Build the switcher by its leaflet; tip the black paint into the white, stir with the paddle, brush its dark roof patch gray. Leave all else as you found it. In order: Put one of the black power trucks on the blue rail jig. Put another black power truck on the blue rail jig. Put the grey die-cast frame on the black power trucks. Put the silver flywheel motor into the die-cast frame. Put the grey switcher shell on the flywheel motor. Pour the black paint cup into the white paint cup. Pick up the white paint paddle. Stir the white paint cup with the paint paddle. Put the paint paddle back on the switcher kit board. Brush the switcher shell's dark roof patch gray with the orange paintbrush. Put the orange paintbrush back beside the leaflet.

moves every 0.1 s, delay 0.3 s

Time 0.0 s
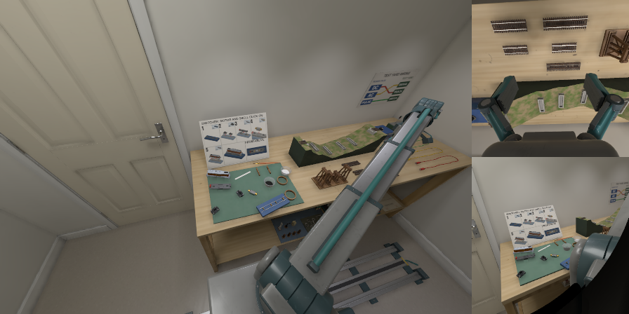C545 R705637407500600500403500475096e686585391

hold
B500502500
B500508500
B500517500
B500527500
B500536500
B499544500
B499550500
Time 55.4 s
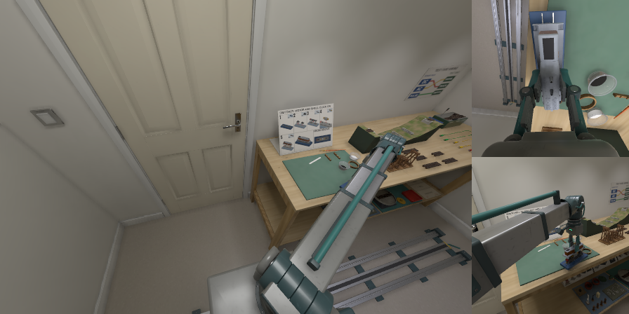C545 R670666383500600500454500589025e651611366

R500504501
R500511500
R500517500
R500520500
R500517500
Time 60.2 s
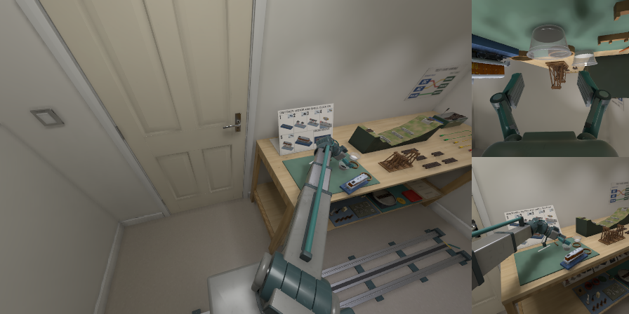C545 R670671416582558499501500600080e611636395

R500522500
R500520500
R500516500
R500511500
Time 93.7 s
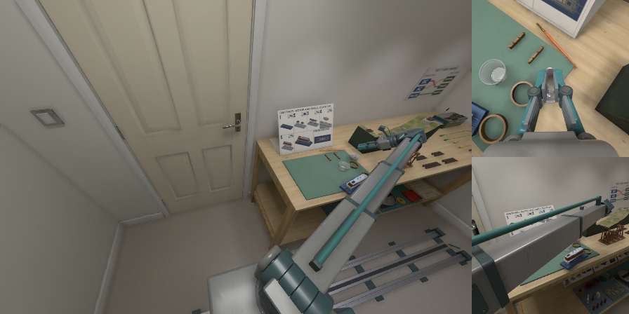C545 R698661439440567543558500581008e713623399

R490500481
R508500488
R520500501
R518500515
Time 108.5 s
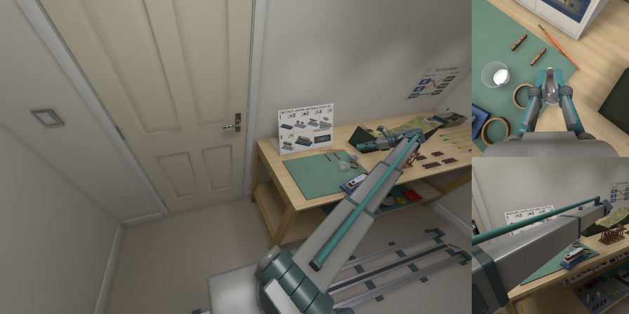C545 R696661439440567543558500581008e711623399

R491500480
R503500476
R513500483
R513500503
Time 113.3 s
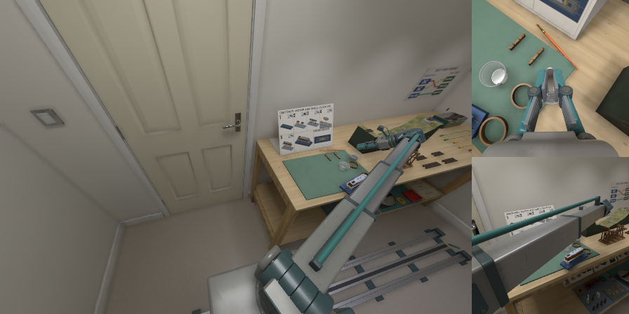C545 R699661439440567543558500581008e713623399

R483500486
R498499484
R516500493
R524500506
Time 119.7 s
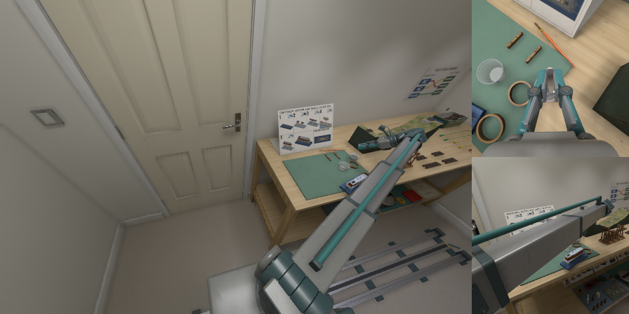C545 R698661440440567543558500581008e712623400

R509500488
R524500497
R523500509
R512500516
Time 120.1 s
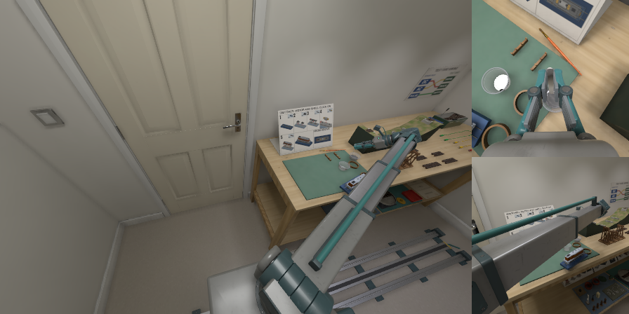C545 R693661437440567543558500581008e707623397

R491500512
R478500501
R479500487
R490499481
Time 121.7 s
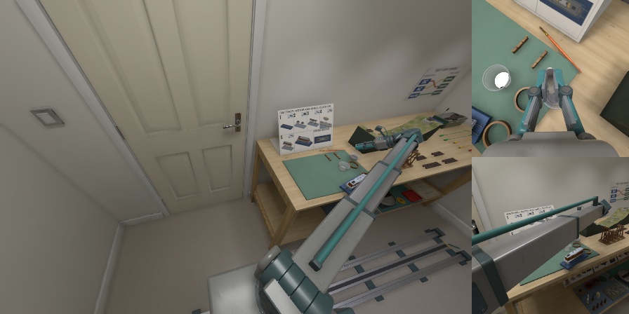C545 R694661436440567544558500581008e708623396

R492500513
R490500498
R493500491
hold
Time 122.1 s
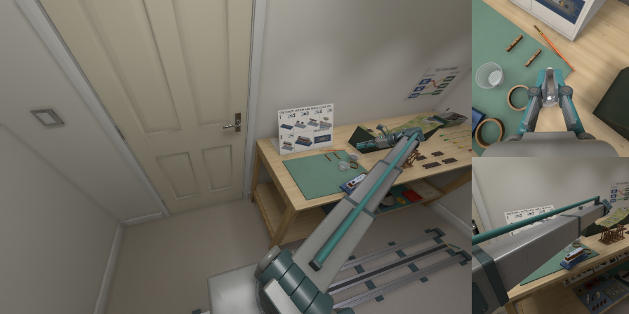C545 R696661442440567543558500581008e711623401

hold
R500500499
hold
hold
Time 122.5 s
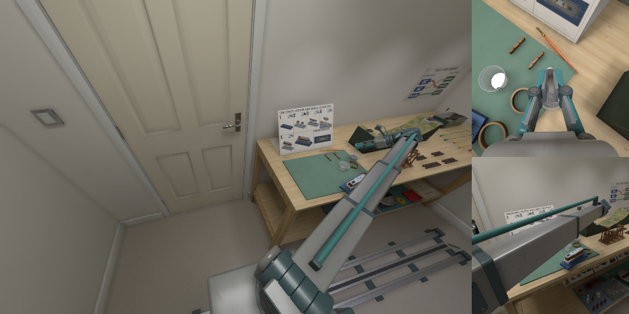C545 R694661439440567543558500581008e709623399

hold
hold
hold
R503492500
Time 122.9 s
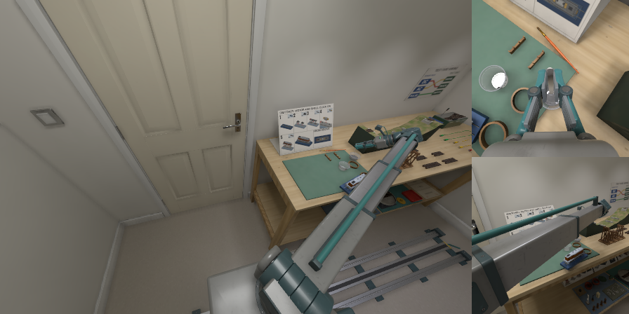C545 R694661439440567543558500581008e709623399

R505484499
R505474499
R500470498500499499500
R485474497502496491500
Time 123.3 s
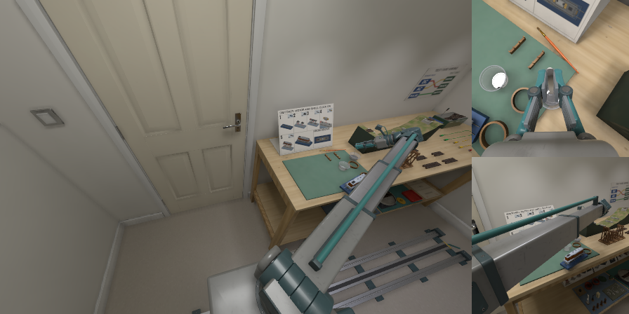C545 R695659439440567543558500581008e709622399

R466481495505491480500
R447496492507485468500
R434509490507481461500
R428518488506477457500
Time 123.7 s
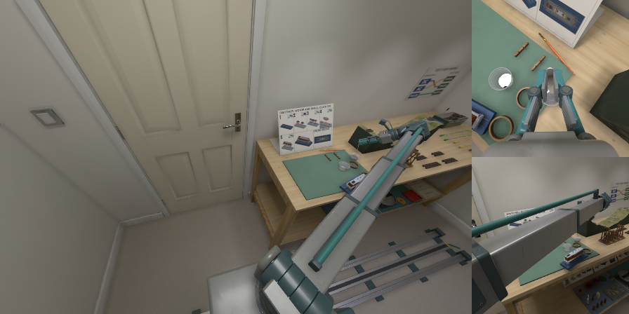C545 R692651438444571542555494583008e704612398

R426521487504475456500
R426521487501474456500
R426521487498473456500
R426520488495473457500
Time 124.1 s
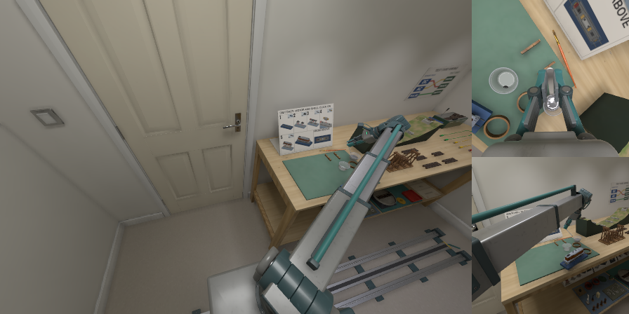C545 R669655435471588538524468592008e668607395

R427520488492472458500
R427521488489472459500
R431524488487474461500
R445534490489480470500
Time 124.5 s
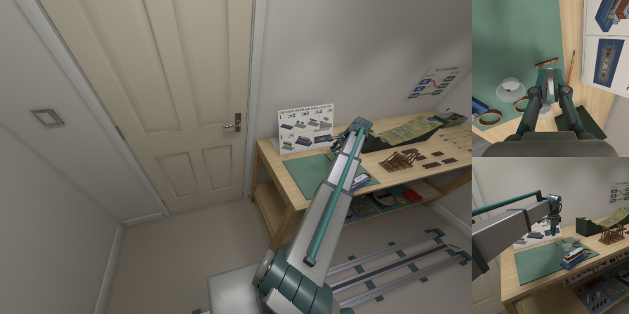C545 R645662431507595531479471593008e627610392

R462543493492486480500
R481545497496493490500
R492539499498497496500
R498525500
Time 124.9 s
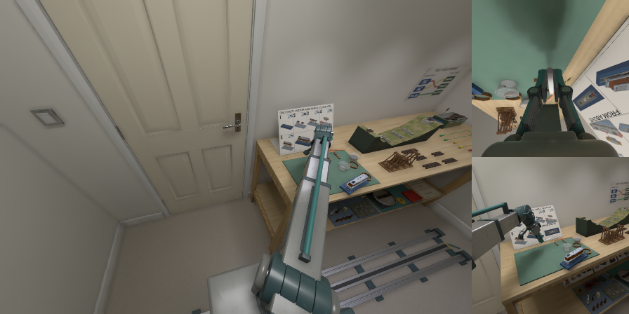C545 R625672427535590525449496586008e595622390

R499515500
R500507500
hold
hold
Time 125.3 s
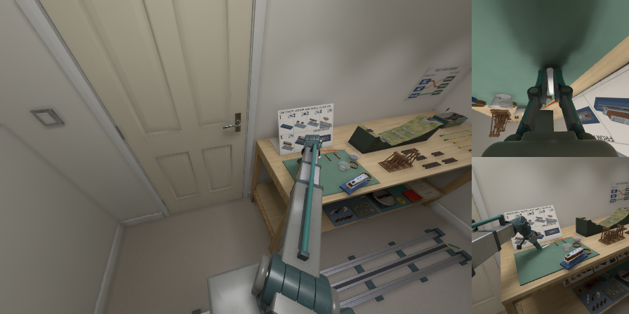C545 R623682427538589524447500585008e592631390

hold
R500501500500500500513
hold
hold
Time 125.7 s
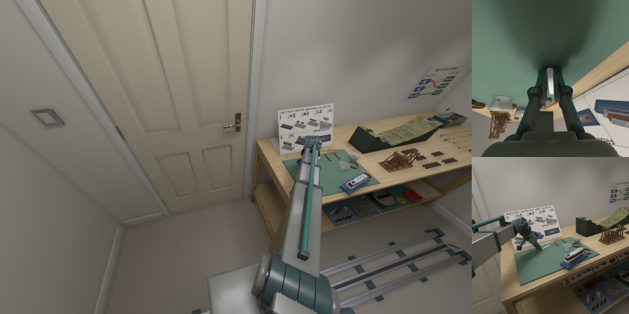C545 R623683427538589524447500585008e592631390

hold
hold
hold
hold
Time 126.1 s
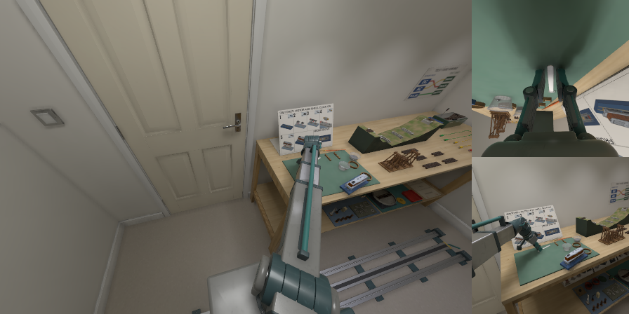C545 R623683427538589524447500585021e591631390

hold
R503489501497496500500
R508478505494489499490
R517475512488475498491
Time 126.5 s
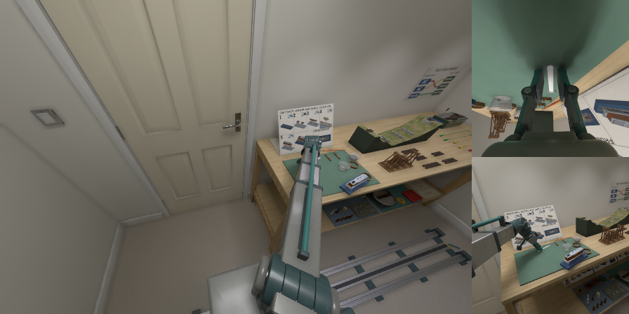C545 R623683427538589524447500585021e591631390

R525482518482462496500
R531492523477452496500
R533498525476448496500
R533499526477446497500
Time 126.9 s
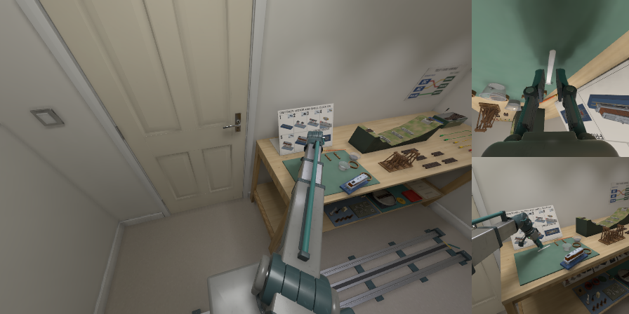C545 R627676430535591522429510570012e597625395

R533500525479445498500
R534501525480445499500
R533501525481444499500
R533501525482444500500
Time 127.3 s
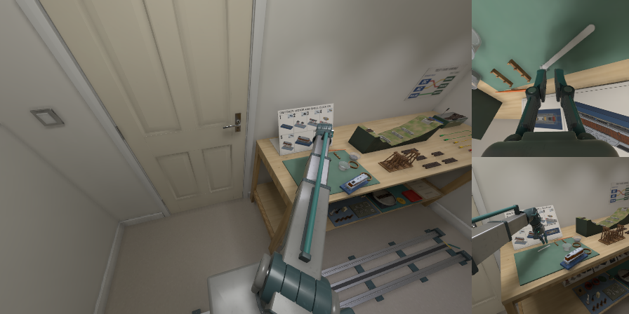C545 R638676438527595516404525513012e612622407

R533501525483443501500
R533501525485443502500
R534501525486443503500
R534500525488443504500
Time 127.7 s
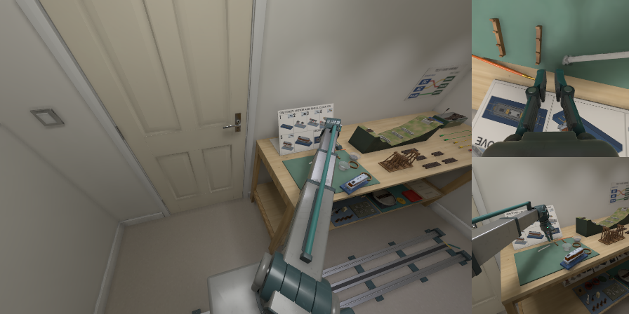C545 R649676447518598510417521449012e626621419

R532501525489444505500
R528505521491451505500
R522509517493461504500
R514508510496476502500
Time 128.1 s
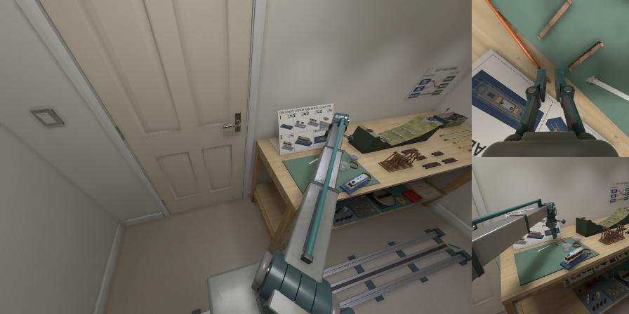C545 R660676455509599504465507407012e641620431

R506505505498488501500
hold
R500500500
hold
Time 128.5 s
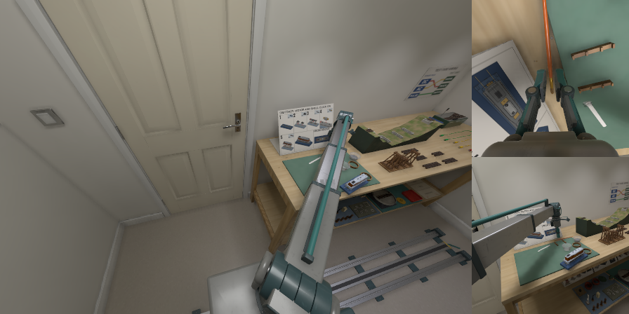C545 R666679459505600500499500400012e649622438

hold
R500506500
R501512500
R501518500
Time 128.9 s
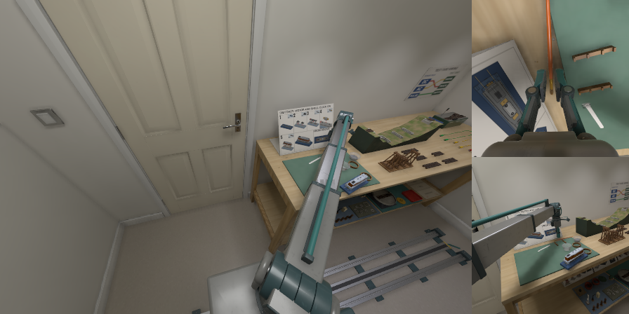C545 R666679459505600500500500400012e650622438

R501518500
R500514500
R500510500
R500506500
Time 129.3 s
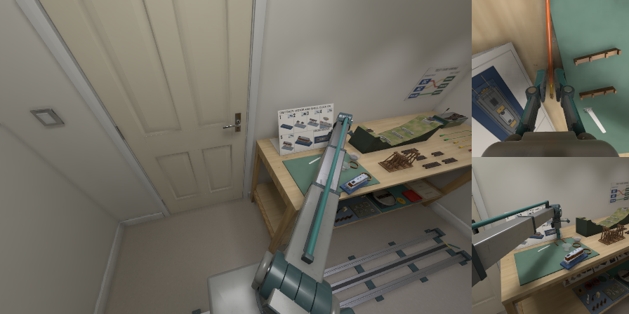C545 R666683459505600500500500400012e650626438

hold
hold
R500501500500500500494
R500501500500500500494
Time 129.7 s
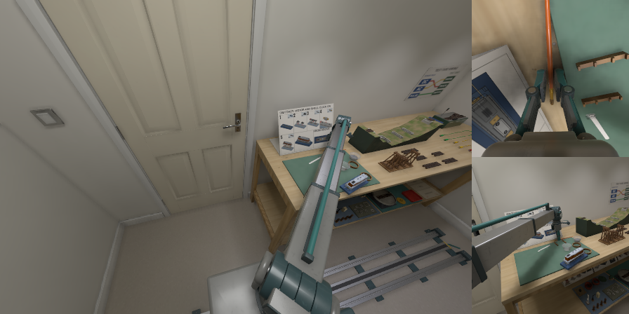C545 R666686459505600500500500400012e650629438

R500501500500500500494
R500501500500500500492
hold
hold
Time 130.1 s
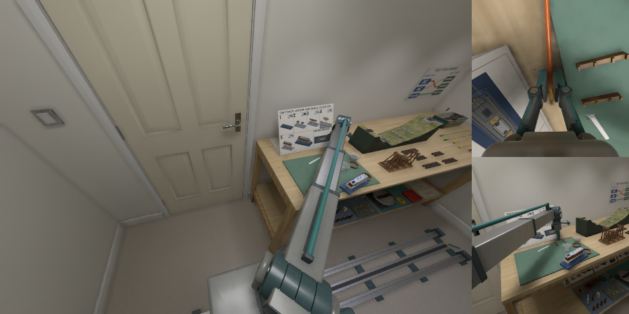C545 R666686459505600500500500400007e650629438

hold
hold
R500486500
R502471499500500498500
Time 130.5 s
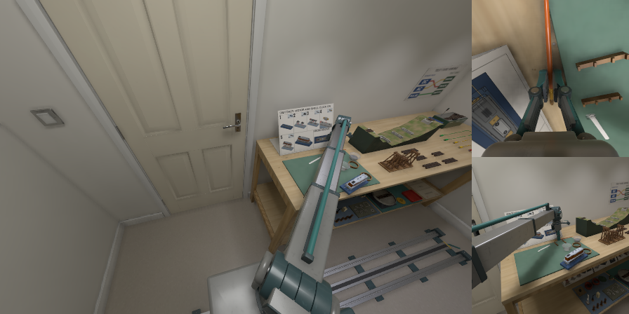C545 R666686459505600500500500400006e650629438

R515454492501499489500
R532450482502498477500
R553456471502497463500
R568466462502497452500
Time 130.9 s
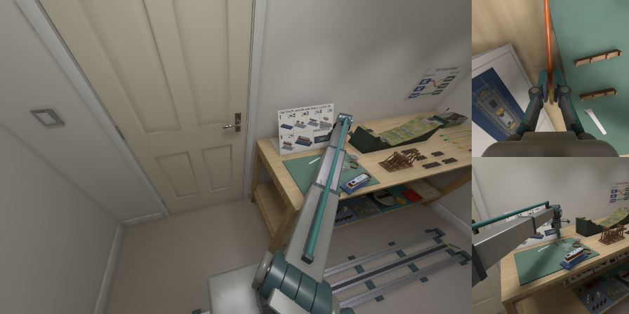C545 R667679459508600500500500400006e649622438

R575472459502496447500
R573476460502496447500
R561482467501496454500
R545491475501497464500
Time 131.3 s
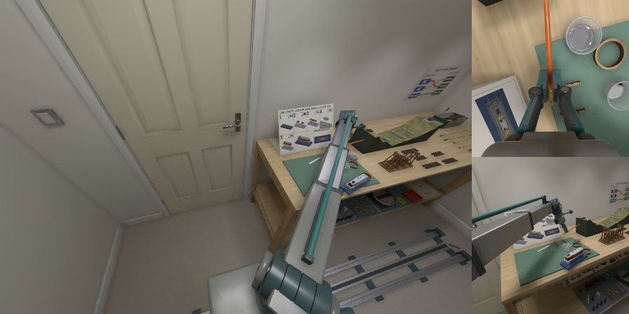C545 R687666448551586503504502400006e644618425

R527497486500498478500
hold
R504500498500500496500
hold
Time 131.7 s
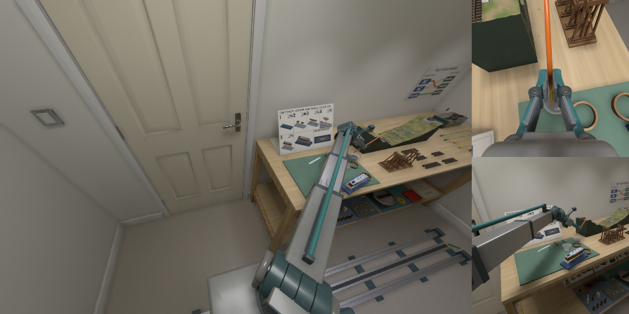C545 R704662439583556507508500400006e642629414

hold
hold
R499508499
R497516499
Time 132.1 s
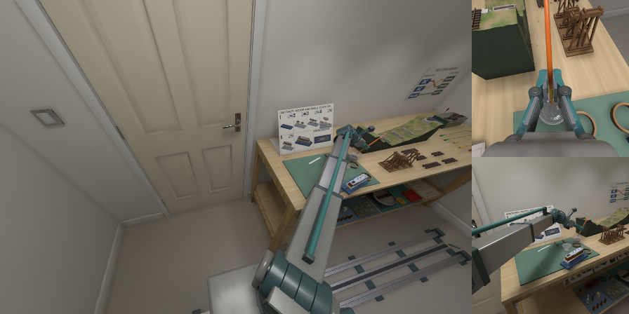C545 R705661438585553507508500400006e642631414

R495523499
R493525500
R494521500
R495516500
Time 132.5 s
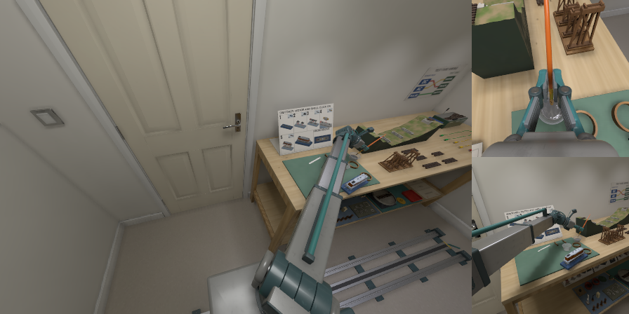C545 R704665438585553507508500400006e642634414

R499509500
R501505500
R503502500
R504500500
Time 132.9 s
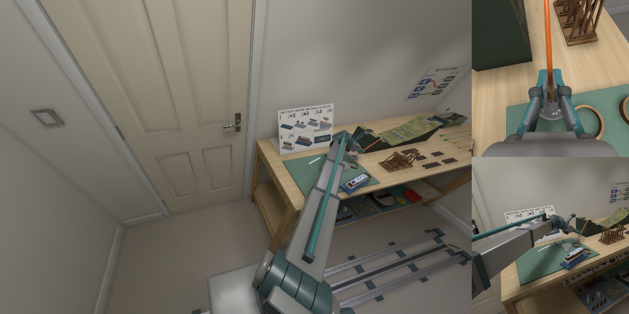C545 R703671438585553507508500400006e640639413

R503493500
R503484500
R503474500
R503467499
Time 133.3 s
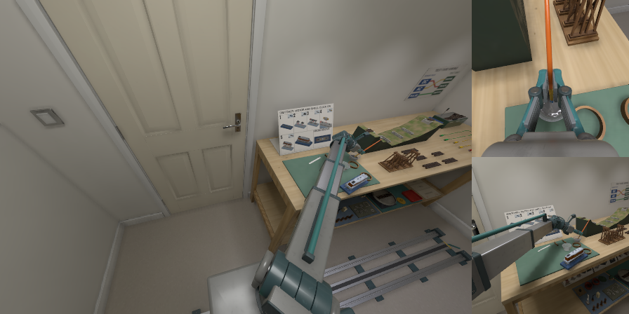C545 R704671438585553507508500400006e641639413

R500456495500502501500
R494448487501505503500
R481457467502512506500
R468474447502519508500
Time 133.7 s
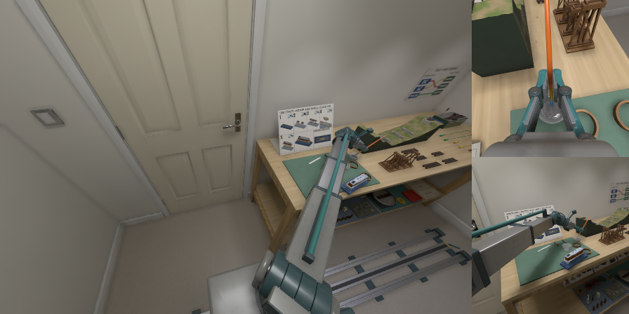C545 R704661437585553506508500400006e642630413

R459491431502525509500
R455498426502528508500
R454500424501529507500
R453501424500530505500
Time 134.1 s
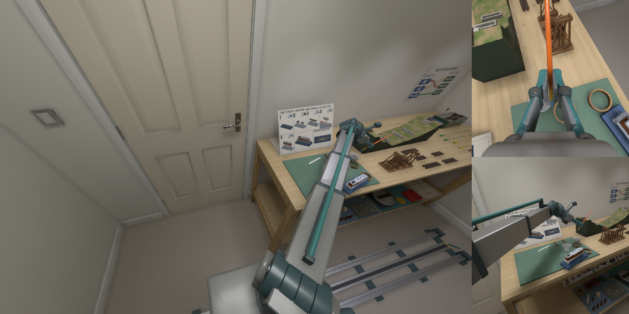C545 R696650423580559493490502401006e636618407

R453502424499530503500
R454502425498531502500
R455502427497530500500
R459504433497527498500
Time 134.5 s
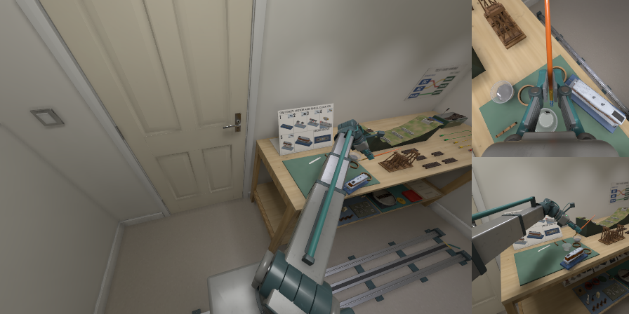C545 R681650398570565470459502409006e627615395

R468512448497521498500
R479519466497514498500
R490517483
hold
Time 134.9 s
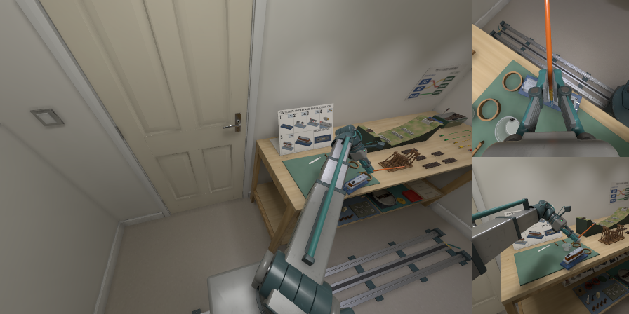C545 R667651376558563449433501426006e620617385

hold
R500501500
hold
R500501500
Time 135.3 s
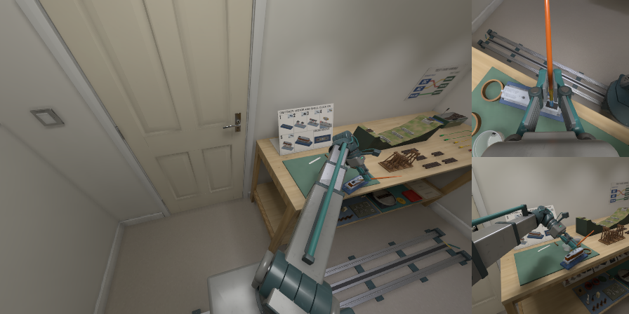C545 R665656372555561444429500430006e619622383

hold
hold
R498503499
R497506498
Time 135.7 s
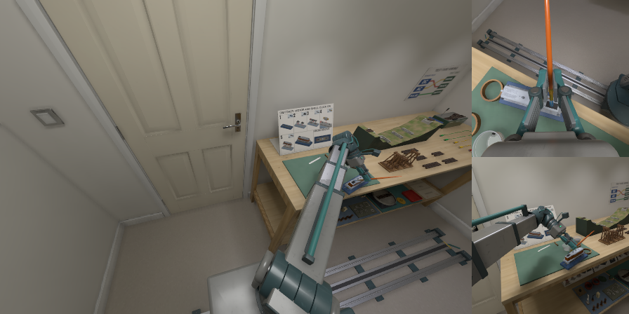C545 R665656372555561444429500430006e619622383

R497508499
R500507500
R508504504
R514502507
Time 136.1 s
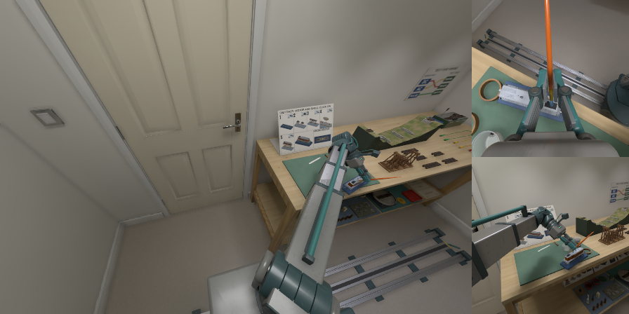C545 R664657371555561444429500430006e618623383

R508500505499500499500
R497500499
R487500493499500498500
R484500492
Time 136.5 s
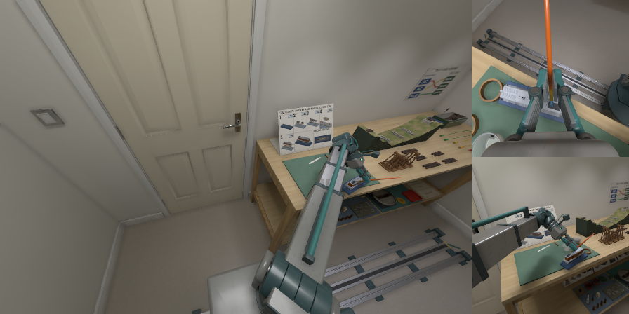C545 R667659373555561443429500430006e621624384

R493500496499500499500
R505500503
R514500507498501499500
R517501508
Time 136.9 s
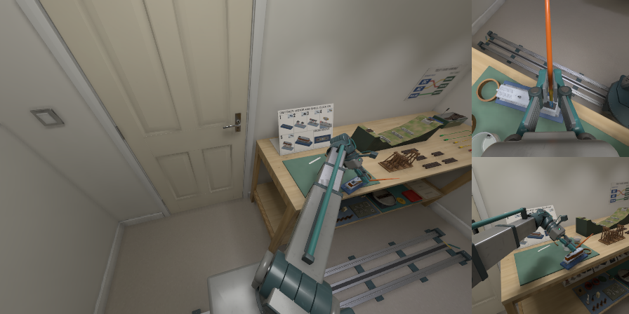C545 R663658371556560443429500430006e617625383

R507501503
R495500498499500499500
R486500493499499498500
R484500492
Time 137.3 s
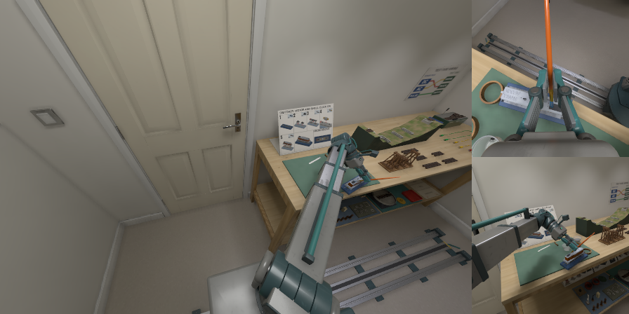C545 R667659373556558441428500431006e621626386

R493500496
R505500502499500499500
R514501507
R516501508498501499500
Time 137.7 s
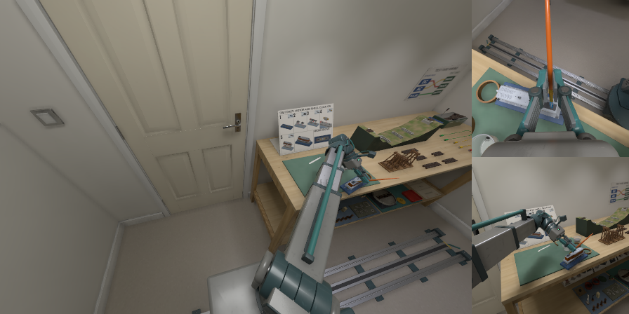C545 R663659371558557442429501430006e616626383

R507501504
R495500498499500499500
R486500493
R484500491499499499500
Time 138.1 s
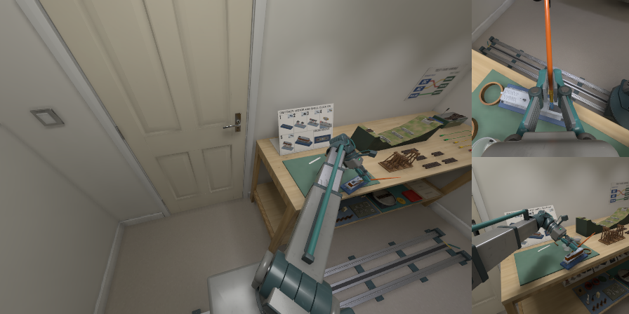C545 R667659373558555440428500430006e620627386

R493500496499500499500
R505500502498500499500
R514500508
R516501509499500499500
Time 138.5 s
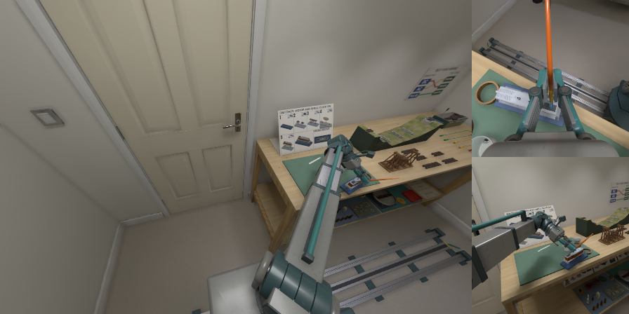C545 R663659371559554440429500430006e616628384

R507500504499500498500
R495500497
R486500492499500498500
R484500491499500499500
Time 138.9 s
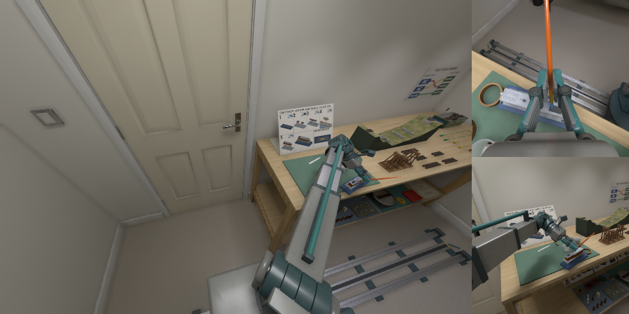C545 R667659373559553439429500430006e619629387

R493500496499500499500
R505500503
R514500508499500499500
R516501509498500499500
